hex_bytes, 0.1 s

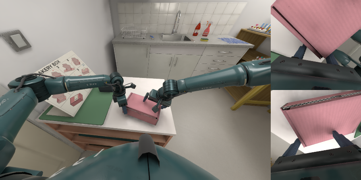R 113 446 349, -16 92 35, -93 -27 27, 110. L -69 473 333, 12 99 -12, 27 -15 -95, 58. Base. Head 6 43. Camera 533, 0 69 73, 100 0 0

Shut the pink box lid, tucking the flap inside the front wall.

7CD8018047F48818110128187FC7C679D7AD7D9786800800800800800
